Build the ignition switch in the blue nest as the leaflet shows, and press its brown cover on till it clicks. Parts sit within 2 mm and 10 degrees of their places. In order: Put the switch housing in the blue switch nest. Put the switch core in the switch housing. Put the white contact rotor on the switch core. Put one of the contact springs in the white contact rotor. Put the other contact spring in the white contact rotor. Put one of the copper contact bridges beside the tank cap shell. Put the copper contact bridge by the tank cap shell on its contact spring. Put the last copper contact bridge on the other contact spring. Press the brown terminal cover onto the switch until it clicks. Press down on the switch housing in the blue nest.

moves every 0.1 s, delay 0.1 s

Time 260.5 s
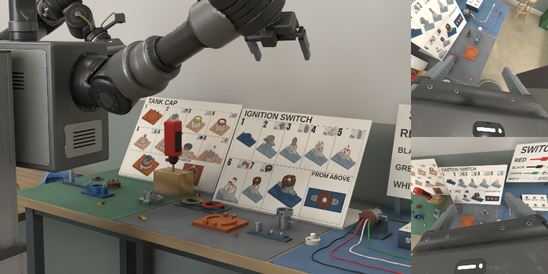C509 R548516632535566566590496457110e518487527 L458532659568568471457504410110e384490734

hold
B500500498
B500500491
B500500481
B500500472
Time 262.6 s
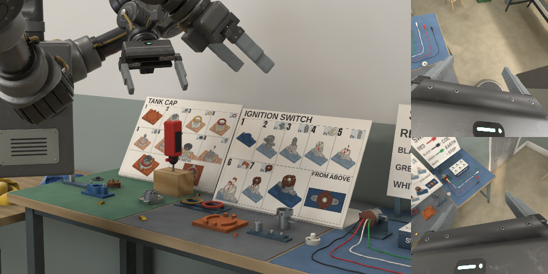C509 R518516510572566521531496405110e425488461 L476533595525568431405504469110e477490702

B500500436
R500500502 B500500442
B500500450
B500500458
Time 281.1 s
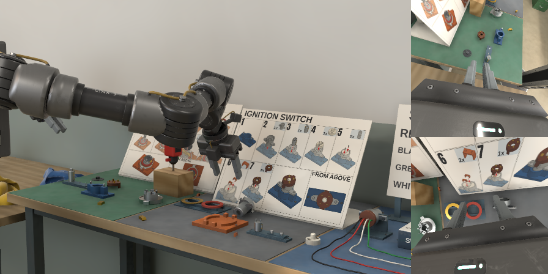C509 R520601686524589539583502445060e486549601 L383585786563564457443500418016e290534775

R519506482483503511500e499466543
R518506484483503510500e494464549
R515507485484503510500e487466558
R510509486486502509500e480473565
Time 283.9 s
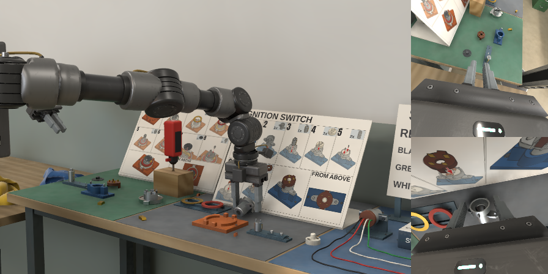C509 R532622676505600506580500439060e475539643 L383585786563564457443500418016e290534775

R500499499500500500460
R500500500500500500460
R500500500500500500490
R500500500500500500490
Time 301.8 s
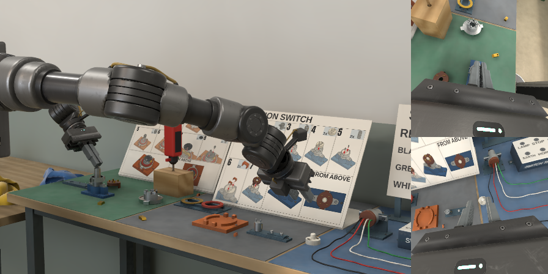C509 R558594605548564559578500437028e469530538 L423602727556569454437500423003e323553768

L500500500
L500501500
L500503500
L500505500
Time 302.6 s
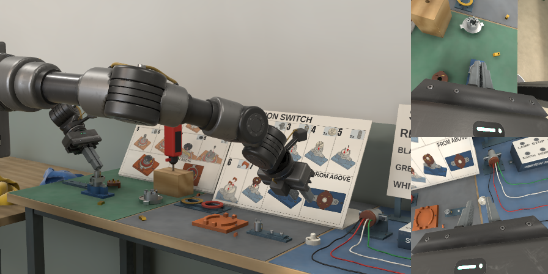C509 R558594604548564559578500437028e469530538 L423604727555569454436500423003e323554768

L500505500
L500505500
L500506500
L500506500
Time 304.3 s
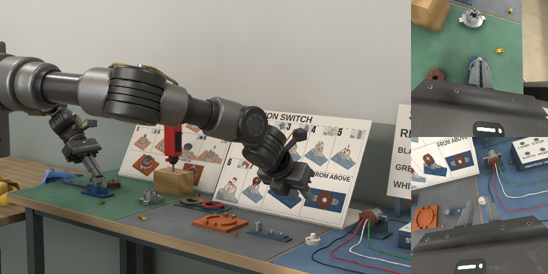C509 R558594604548564559578500437028e469530538 L423611727556569454437500423003e323558767

hold
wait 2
R500500501
R499501503501499501500
R499501506
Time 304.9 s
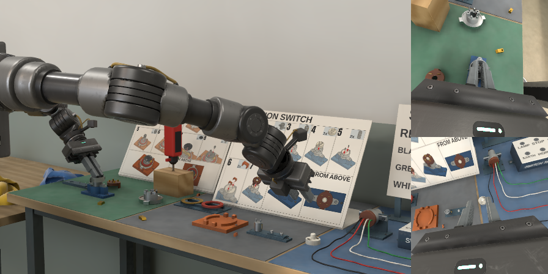C509 R558594604548564559578500437028e469530538 L423611727556569454437500423008e323558767

R498501509501499502500
R498501513502499502500
R498501516502498503500
R498500518502497503500
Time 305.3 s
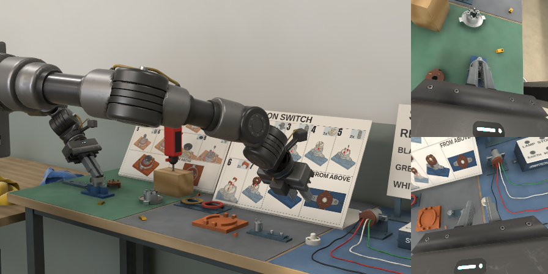C509 R558595608546564561578503438028e470531540 L423611727556569454437500423008e323558767

R498498520502497503500e508502511 Le500501500
R497496523502496504500e509500513
R498491526502496504500e510499515
R498490527502496503500e510498515
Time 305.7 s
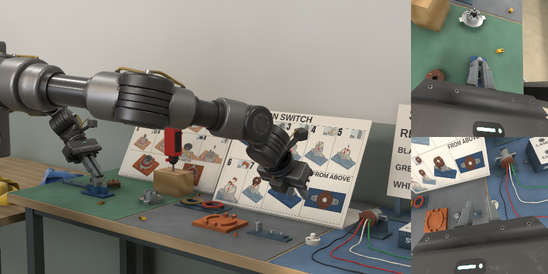C509 R557594616540564565581508442028e473533544 L423611727556569454437500423008e323558767

R499487526501496502500e510495515
R500482525501495502500e509491516
R501478523500496502500e508489517
R501475522500496501500e508486515
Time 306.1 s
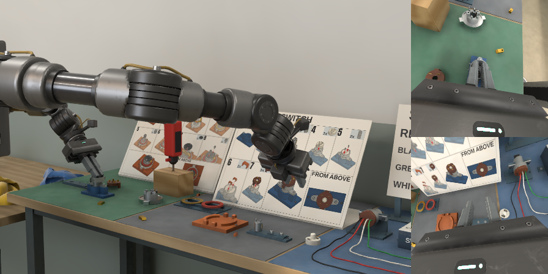C509 R556590626534565569584513447028e477531550 L423611727556569454437500423008e323558766

R502472520499496501500e508482517
R502469516499497500500e505480515
R503467513499497500500e505480513
R503467509499498499500e503481511
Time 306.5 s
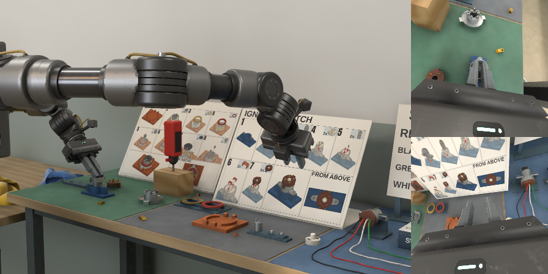C509 R557579634529565570586513451028e480525556 L423611727556569454437500423008e323558767

R504466506498499499500e502479509
R504468502498500499500e500477507
R503469500499500498500e499479505
R503472499499500498500e499482505
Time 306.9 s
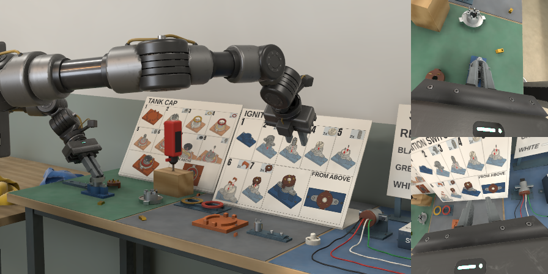C509 R559566636529566569587512452028e481516560 L423611727556569454437500423008e323558767

R502475498e499485504
R502479497499500499500e498487502
R502484497499500499500e498489501
R501489498
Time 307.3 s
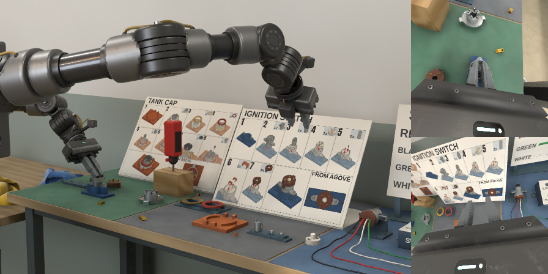C509 R560556635530566568587509452028e480510561 L423611727556569454437500423008e323558767

R500494499
R500498499
hold
hold
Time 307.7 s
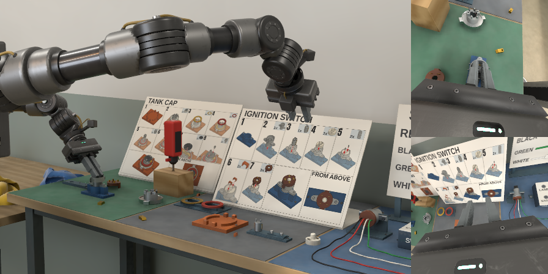C509 R560553635531567568587509452028e480508561 L423611727556569454437500423008e323558767

hold
R500512495500502499500 L500493500
R500525489500503499500e499521487 L499486501500500500506
R500539482499504498500e498531482 L498478503500498500500
R502545479499504498500 L495476506500495500500
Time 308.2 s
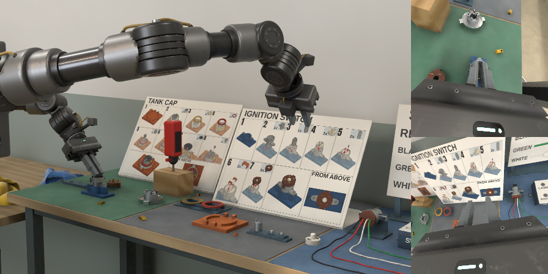C509 R560557633533567567586508450028e479512559 L423609728556569454437500423008e323557767

R501550477500504498500 L491480512500490500500
R500550477500504498500 L486486518500484500500
R499549477500504497500 L482490522500480500500
R500550478500504497500 L480491524500479500500
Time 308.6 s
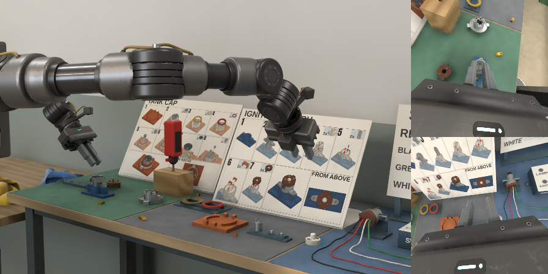C509 R561576624538566565584505446028e477522552 L420601732561569462447500415014e317554770

R501550477500505498500 L481492524500480500500
R501551477500505498500 L482493524500480500500
R500550478500504498500 L482493524500480500500
R500546479499504497500 L482493524500480500500
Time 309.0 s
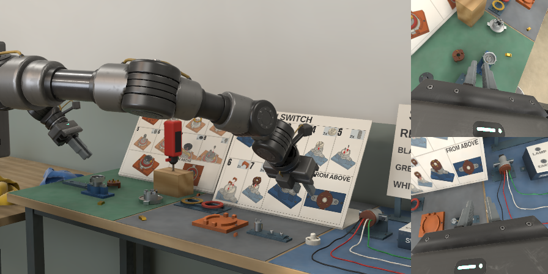C509 R561596616544565562580502441028e476529548 L412598741569569481473500404014e305554772

R500534484499503498500 L481493523500480500500
R500523489500503499500 L480492524500479500500
R500511496 L479492525500480500500e484488503
L478491526501479500500
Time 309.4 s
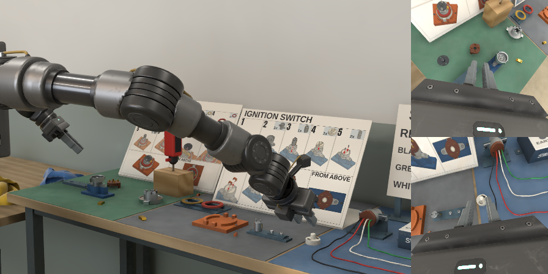C509 R561610609548565559578500437028e476533549 L405595749572569498497499400014e297552773

R500500500 L478492525501479501500
L479492524500480500500
L480493523500480500500
L480493523500480500500
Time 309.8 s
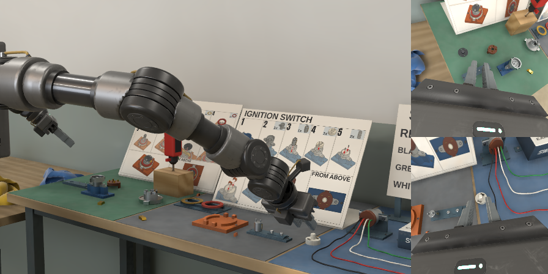C509 R561612608548564559577500437028e476533549 L396591760569569521529500404014e292547774

L481493521500480501500
L482494520500481501500e509478504
Re499503498 L487495515500486501500e509478502
L491496510501491501500e507483503
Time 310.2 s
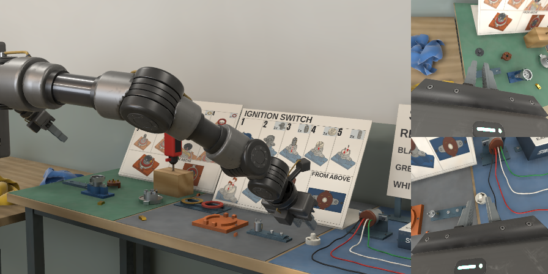C509 R561612609548564559577500437028e476533549 L389589768562569536551499414014e293541775

Le505491502
L498499502500498500500
hold
hold
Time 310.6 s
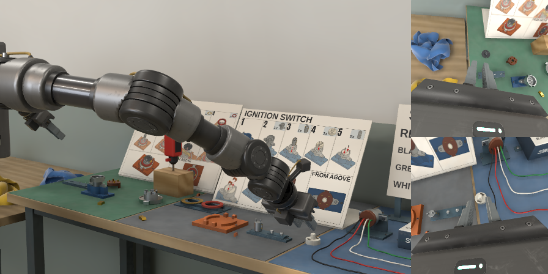C509 R561612608548565559577500437028e476534548 L386587772558569543560500420014e295536775

hold
R508502509
R515504518
R516509521 L500501500
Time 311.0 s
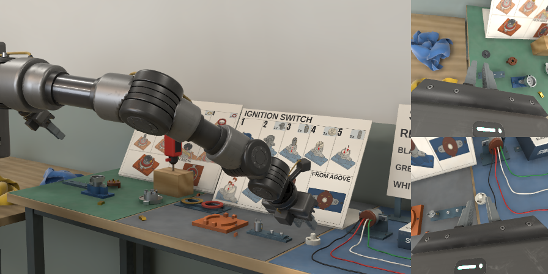C509 R562612609549564559577500437028e476535549 L386587772558569543560500420014e295536775

R512512515
R506510507500500499500
R502505501
R500505499
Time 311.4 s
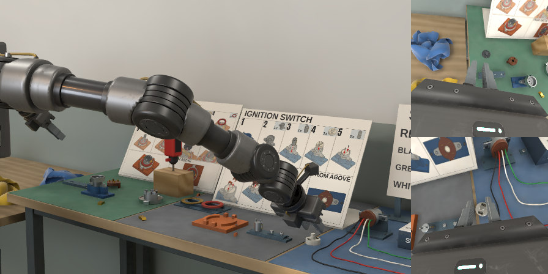C509 R567616616548565559578500437028e480538558 L386588772557570543560500420014e295537775

R499507500
R499507501
R500505500
hold
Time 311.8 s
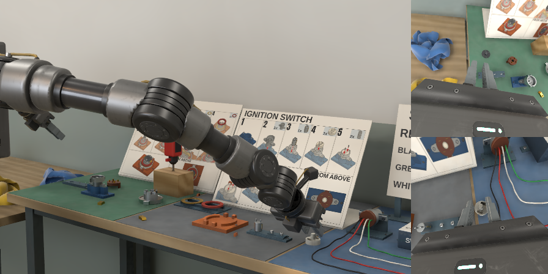C509 R567619616549564559578500437028e481539559 L386588772558569543560500420014e295537775

R500501499
R500500500
R500500501500500500472
hold
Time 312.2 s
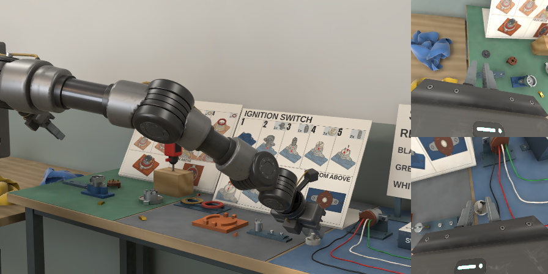C509 R567619615549564559578500437028e481540560 L386588772558569543560500420014e295537775

hold
hold
hold
hold
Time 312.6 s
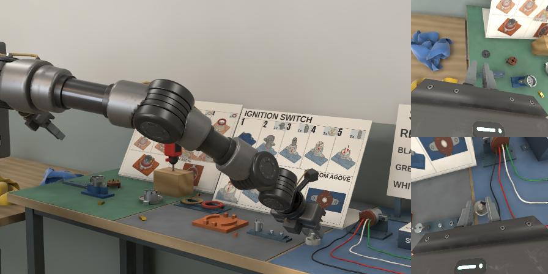C509 R567619616549564559577500437025e481540560 L386588772558569543560500420014e295537775

hold
hold
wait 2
R500496500
R499491500
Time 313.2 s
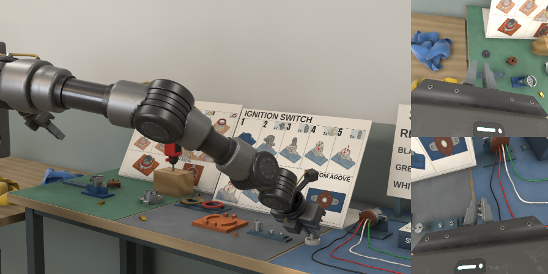C509 R567619616549564559577500437011e481540560 L386588772558569543560500420014e295537775

R495482502
R489475506500499500500
R476474517500497500500
R463477526500495500500
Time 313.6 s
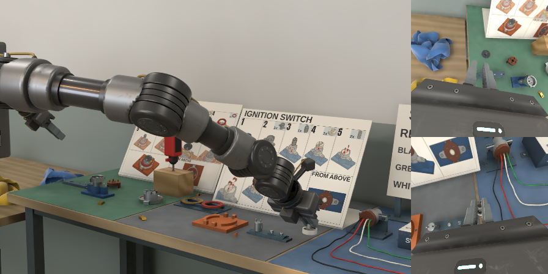C509 R565612617549564560578499437011e479536556 L386588772558569543560500420014e295537775

R454480532500495500500
R453481533500495501500
R452482534500495501500
R452482533500495500500
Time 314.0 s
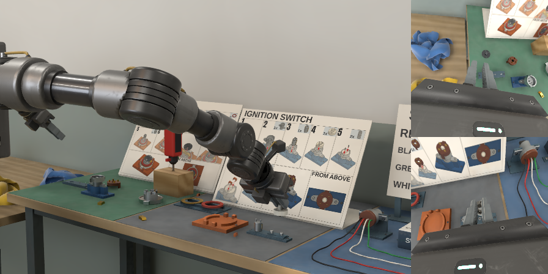C509 R547604630545564562582500442011e475532547 L386588772558569543560500420014e295537775

R452484533500495500500
R451485534500495500500
R451487534500494501500e504495504
R451489534500494501500e506495508
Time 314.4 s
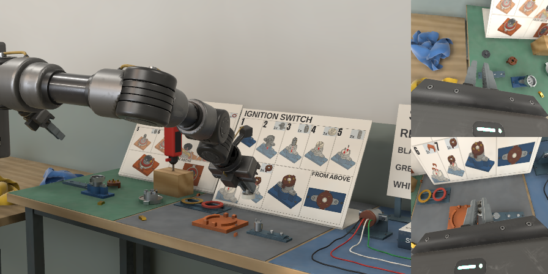C509 R530598641541564565585499447011e474531545 L386588772558569543560500420014e295537775

R451491535500495500500e508496512
R450493534500495500500e509497516
R451493535501495500500e512495520
R450494534500494500500
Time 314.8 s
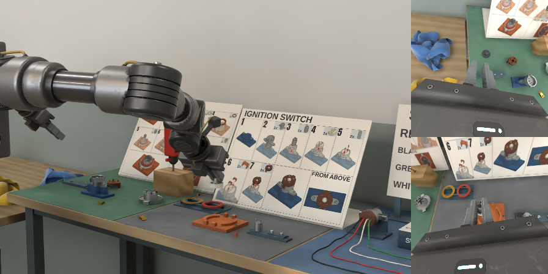C509 R508594656536564568589499454011e476530549 L386588772558569543560500420014e295537775

R450495534500494500500
R450496535500495501500
R450498535500495501500
R450499535500495500500e517495548
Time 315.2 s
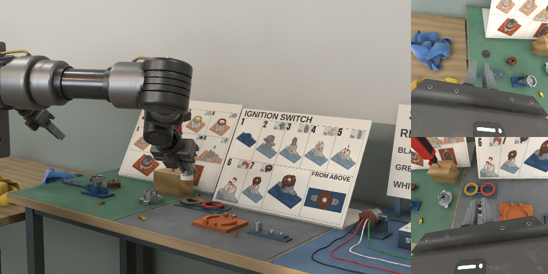C509 R489592670531564570592500460011e482528560 L386588772558569543560500420014e295537775

R450501534500495500500e515493554
R449502535500495500500e512493561
R450504535500495500500e508496565
R450505534500495500500e504494570
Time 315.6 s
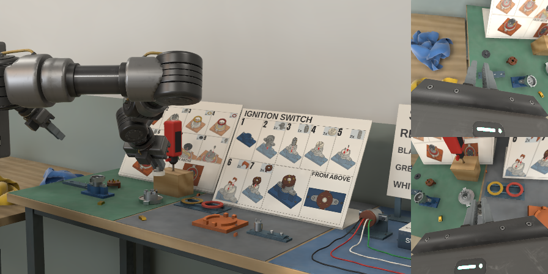C509 R469593684526564572594499466011e487525581 L386588772558569543560500420014e295537775

R450506534500495500500e498494574
R450506534500495500500e492494577
R449508534500495500500e485494579
R450509534500495500500e478494579
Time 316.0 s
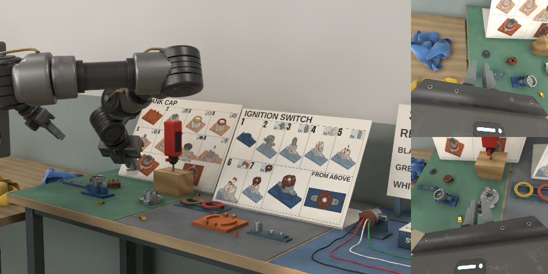C509 R449596698521564574596500473011e487523610 L386588772557569543560500420014e295536775

R451509534500495500500e471494576
R451510533500495500500e465495572
R454509531500495500500e464495564
R459510527500495500500e467498552
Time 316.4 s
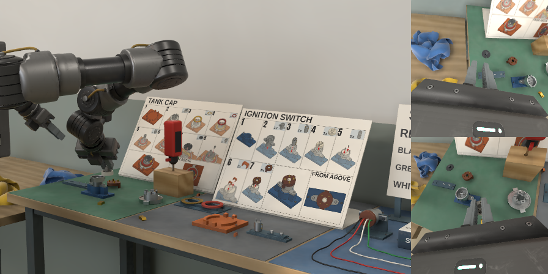C509 R432599709516564575598500479011e477521640 L386588772558569543560500420014e295536775

R472507518e476501534
R484503510e485502518
R494501503e494502507
Re498500503
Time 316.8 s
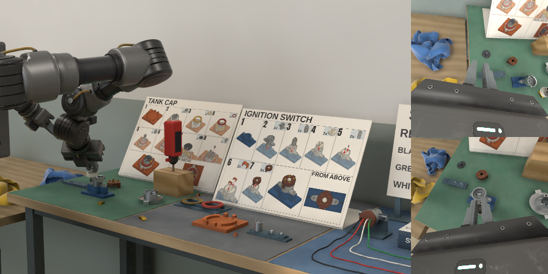C509 R420602718513564575599500483011e467521655 L385588772558569543560500420014e295537775

hold
hold
hold
R503500513
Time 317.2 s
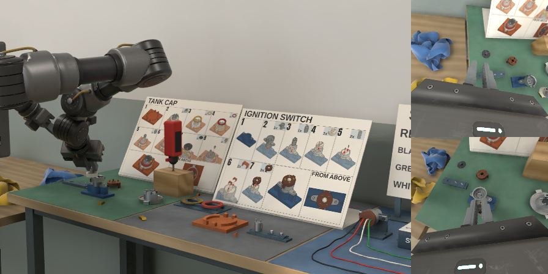C509 R420602718513564575599500483011e466521656 L386588772558569543560500420014e295537775

R505500526
R505502531
R504503527e497503505
R502504516501501500500e496503504
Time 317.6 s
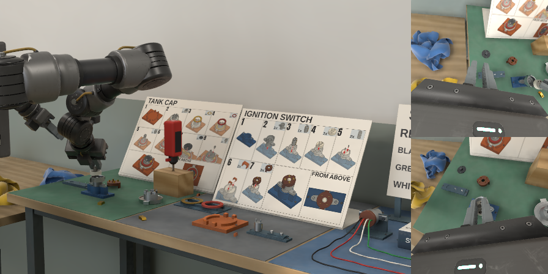C509 R421603727513565575599500483011e466523656 L386588772558569543560500420014e295537775

R501503506e498503501
R499502500
R500502499
hold
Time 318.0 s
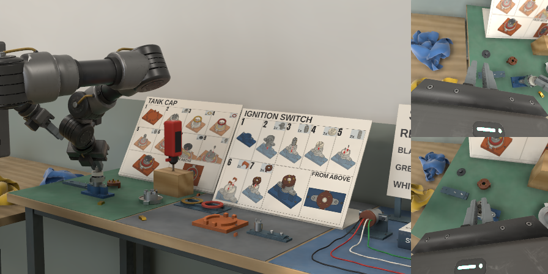C509 R422604730514564576598500482011e465524657 L386588772558569543560500420014e295537775

hold
hold
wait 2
R500501500
R500503500
